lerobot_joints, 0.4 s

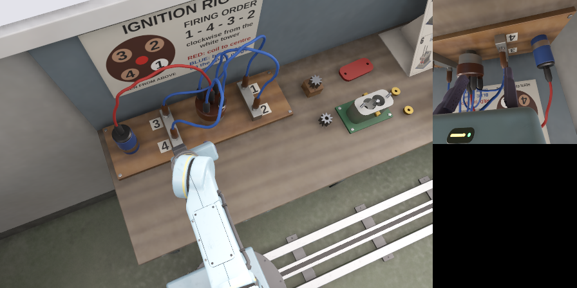R joints 18 -12 17 110 -8 56 -22, 452 19 163, 55 3 -83, -5 100 0, 68. Torso joints 218. Base. Camera 190 44 939, 31 -15 -94, -38 -92 2
{"j1.pos": 18.2, "j2.pos": -11.6, "j3.pos": 16.8, "j4.pos": 109.7, "j5.pos": -7.8, "j6.pos": 56.2, "j7.pos": -21.6, "grip.pos": 95, "t1.pos": 218.0, "forward.pos": 0.0, "left.pos": 0.0, "turn_left.pos": 0.0}

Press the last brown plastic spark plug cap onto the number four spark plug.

{"j1.pos": 17.4, "j2.pos": -15.5, "j3.pos": 14.7, "j4.pos": 106.4, "j5.pos": -13.5, "j6.pos": 75.0, "j7.pos": -28.9, "grip.pos": 100, "t1.pos": 218.0, "forward.pos": 0.0, "left.pos": 0.0, "turn_left.pos": 0.0}
